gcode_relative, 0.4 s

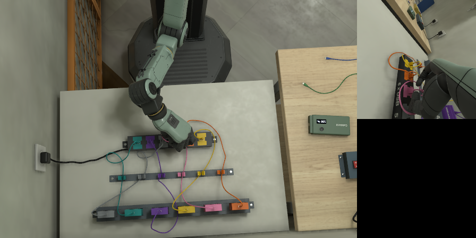R 586 -52 899, 39 -10 -91, 47 88 10, 7, tips 22 38 129, 24 75 130, 8 52 87, -14 49 78. Base. Camera 780 -59 2269, -20 1 -98, 6 100 0

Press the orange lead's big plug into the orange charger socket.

G91 G1 X-2.0 Y0.2 Z1.1 A0.0 B0.0 C0.0 S9.7
M100 (thumb) -0.2 1.2 0.1
M100 (index) 0.1 -1.5 1.0
